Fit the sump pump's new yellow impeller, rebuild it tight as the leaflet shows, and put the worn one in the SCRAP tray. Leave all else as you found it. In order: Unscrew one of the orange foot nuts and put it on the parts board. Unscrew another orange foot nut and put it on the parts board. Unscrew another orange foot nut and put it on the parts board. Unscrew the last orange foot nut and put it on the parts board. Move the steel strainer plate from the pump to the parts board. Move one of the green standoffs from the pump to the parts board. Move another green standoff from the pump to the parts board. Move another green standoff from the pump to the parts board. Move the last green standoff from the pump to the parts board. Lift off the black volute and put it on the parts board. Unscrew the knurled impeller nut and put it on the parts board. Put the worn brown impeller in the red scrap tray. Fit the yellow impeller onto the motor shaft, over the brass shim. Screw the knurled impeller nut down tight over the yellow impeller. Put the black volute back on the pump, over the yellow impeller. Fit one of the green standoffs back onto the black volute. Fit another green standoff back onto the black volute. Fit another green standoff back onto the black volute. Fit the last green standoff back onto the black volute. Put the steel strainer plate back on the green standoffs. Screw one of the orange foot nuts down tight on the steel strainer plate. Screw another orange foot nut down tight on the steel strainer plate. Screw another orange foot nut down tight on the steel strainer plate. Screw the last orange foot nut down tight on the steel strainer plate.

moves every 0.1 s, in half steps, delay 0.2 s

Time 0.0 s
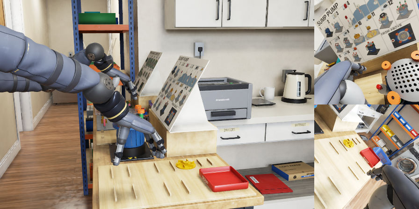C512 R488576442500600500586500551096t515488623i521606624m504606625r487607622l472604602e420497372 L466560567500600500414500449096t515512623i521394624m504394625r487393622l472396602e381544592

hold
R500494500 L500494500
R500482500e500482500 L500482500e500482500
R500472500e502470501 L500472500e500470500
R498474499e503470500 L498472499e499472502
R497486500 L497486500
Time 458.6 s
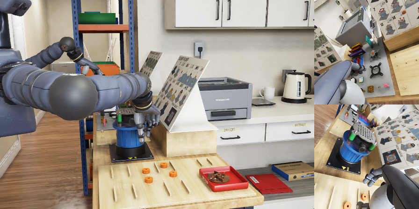C512 R491586496500600504509497600043t515517624i523576626m506576625r490541566l478539560e461529398 L423553627500600500415500448096t515512623i521394624m504394625r487393622l472396602e332538638

R503556497501468498500
R498538499500480500500
R498528499
R500516500500498500500
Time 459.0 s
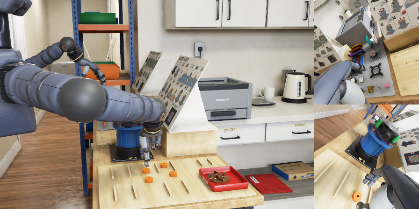C512 R492600494499600504483496599044t515517624i523576626m506576625r490541566l479539560e465530402 L423553627500600500415500448096t515512623i521394624m504394625r487393622l472396602e332538638

hold
hold
hold
R501512498t500505500i500494500m500495500
R501522498
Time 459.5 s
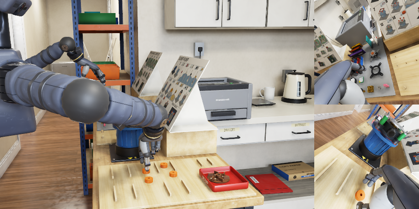C512 R492603494499600504482496598044t515517624i523576626m506576625r490541566l479539560e466531403 L423553627500600500415500448096t515512623i521394624m504394625r487393622l472396602e332538638

R501522498t500505500i500494500m500495500
R500516500t500504500i500493500m500495500
Rt500504500i500494500m500495500
Rt500504500i500493500m500495500
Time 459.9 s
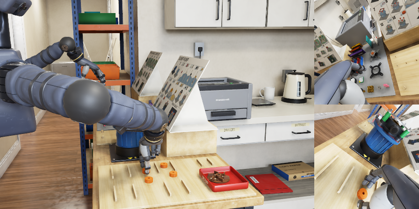C512 R492607494499600504482496598032t515522624i523569626m506570626r490541566l479539560e466532403 L423553627500600500415500448096t515512623i521394624m504394625r487393622l472396602e332538638

Rt500505500i500493500m500495500
Rt500505500i500493500m500495500
Rt499500500i500498499m500494500
Rm500494500
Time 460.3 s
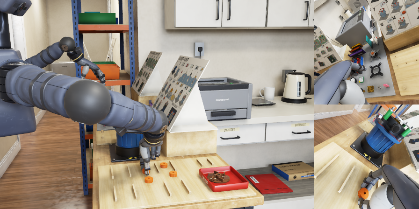C512 R492607494499600504482496598021t515526625i524561626m506564626r490541566l479539560e466532403 L423553627500600500415500448096t515512623i521394624m504394625r487393622l472396602e332538638

Rt501506499i500494499m500499499
Rt501512498i499493499m500499498r500500498l500500498
R501502498t501514497m500498498r500500497
Rt501512497i499494498r500500497l501500497
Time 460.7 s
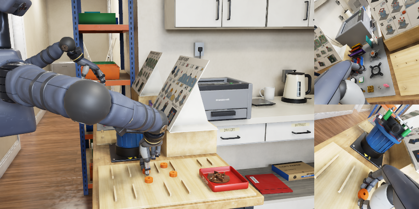C512 R492607494499600504482496598019t515526625i524559626m506561625r490541565l479539559e466532403 L423553627500600500415500448096t515512623i521394624m504394625r487393622l472396602e332538638

R500502500i499493497m500496498r500500497
Rt502512497i499492497m500495498r500500497l501501498
Rt502513497r500500497l500500498
Rt502514497i498492498m500495498r500500497l500500498
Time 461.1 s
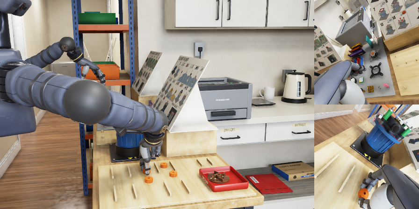C512 R492607494499600504483496598018t515527625i525559626m506561625r490540562l479540556e466532403 L423553627500600500415500448096t515512623i521394624m504394625r487393622l472396602e332538638

R498488499l500500498
R498464499i498491497r500501497l500501498
R500452500501496498500l500501498
R500460500501492498500e500488497
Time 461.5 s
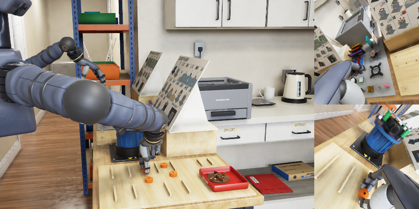C512 R492603494499600504482496598018t515527625i524559626m506561625r490541558l479540553e465531402 L423553627500600500415500448096t515512623i521394624m504394625r487393622l472396602e332538638

R500462503500480500500t503514496r499501499l500501499
R500452503500464500500
R498434506499440502500
R492414512497416500500r500501499e547474559
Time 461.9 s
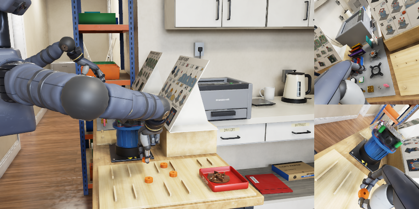C512 R492594494499600504467496594018t515527625i525559626m506561625r490542557l478541551e466529403 L423553627500600500415500448096t515512623i521394624m504394625r487393622l472396602e332537638

R488406521498400499500
R483408530500394500500
R476416537499392502500e561464614
R472426545497392500500e551458622
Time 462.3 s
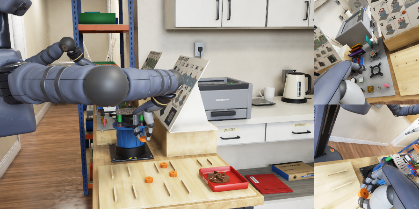C512 R489574498497600503413496550018t515527625i525559626m506561625r490543556l478541551e478523419 L423553627500600500415500448096t515512623i521394624m504394625r487393622l472396602e332538638

R465438554497392500500e540460629
R458448562497392500500e530468635
R455460569498392499500e516462636
R452472572500392500500e497440636
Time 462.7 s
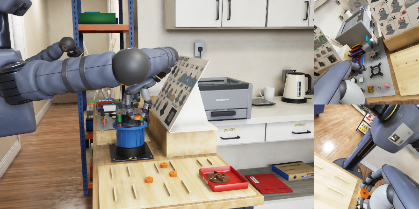C512 R482560509496600499405496470018t515527625i525559626m506561625r490543556l478541551e488515446 L423553627500600500415500448096t515512623i521394624m504394625r487393622l472396602e332538638

R454482566499406502500e480428622
R462490554498426499500e472438595
R472496539500448500500e476458566
R484500525500466500500e482474543
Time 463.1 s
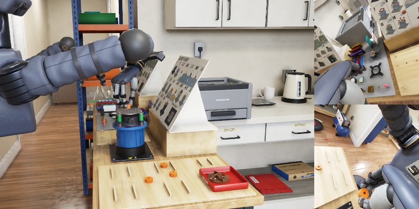C512 R473556524498600497447496415018t515527625i525559626m506561625r490543556l478541551e485502472 L423553627500600500415500448096t515512623i521394624m504394625r487393622l472396602e332538638

R486502522500468500500e485482537
R480506530502456501500e481484544
R478512532501450498500e477480546
R483520523501452498500e483486535
